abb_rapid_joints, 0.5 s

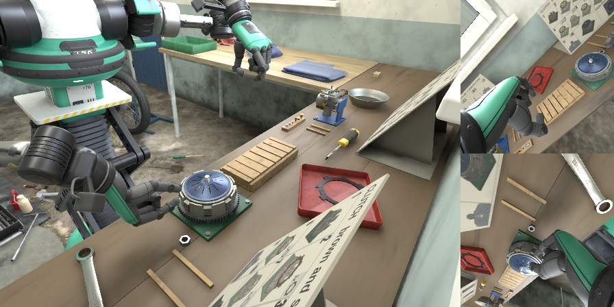R joints 59 45 -61 92 94 -62 132, 518 -14 89, 16 95 -25, -4 -25 -97, 5, tips 15 32 125, 15 62 125, 7 44 69, -10 40 61, -22 41 55. L joints 73 74 -51 125 70 -80 38, 445 302 227, 1 -1 -100, -99 17 -1, 26, tips 16 -18 106, 16 -75 107, 6 -43 74, -10 -41 66, -22 -39 59. Torso joints 233. Base. Camera 858 -232 436, -56 63 -54, 75 67 0
T_ROB_R: MoveAbsJ [59.3,44.9,-60.8,91.5,94.0,-61.7,132.1], vmax, fine, tool0;
T_ROB_R: g_MoveTo 5.3;
T_ROB_R: Set_thumb [15.3,32.3,124.7];
T_ROB_R: Set_index [15.4,61.5,125.3];
T_ROB_R: Set_middle [6.8,43.6,68.6];
T_ROB_R: Set_ring [-9.6,40.4,60.9];
T_ROB_R: Set_little [-21.8,40.7,55.4];
T_ROB_L: MoveAbsJ [73.2,73.7,-50.5,125.1,70.0,-80.1,37.5], vmax, fine, tool0;
T_ROB_L: g_MoveTo 26.1;
T_ROB_L: Set_thumb [16.5,-18.0,106.4];
T_ROB_L: Set_index [16.4,-74.9,107.5];
T_ROB_L: Set_middle [6.5,-43.3,73.7];
T_ROB_L: Set_ring [-9.8,-40.8,66.2];
T_ROB_L: Set_little [-21.5,-39.5,59.1];
Set_torso [232.8];
Set_base [0.0,0.0,0.0];

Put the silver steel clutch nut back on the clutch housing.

T_ROB_R: MoveAbsJ [70.2,41.8,-66.0,85.5,89.2,-69.6,100.4], vmax, fine, tool0;
T_ROB_R: g_MoveTo 19.1;
T_ROB_R: Set_thumb [15.3,22.8,124.3];
T_ROB_R: Set_index [14.8,70.5,125.1];
T_ROB_R: Set_middle [5.8,43.6,73.6];
T_ROB_R: Set_ring [-9.5,40.3,64.1];
T_ROB_R: Set_little [-21.4,39.7,59.3];
T_ROB_L: MoveAbsJ [73.5,73.7,-50.4,125.0,70.2,-80.3,37.4], vmax, fine, tool0;
T_ROB_L: Set_index [16.2,-74.3,107.3];
T_ROB_L: Set_middle [6.5,-43.9,73.0];
T_ROB_L: Set_ring [-9.8,-40.8,66.3];
T_ROB_L: Set_little [-21.3,-39.5,58.5];
Set_torso [231.2];
Set_base [0.0,0.2,0.0];
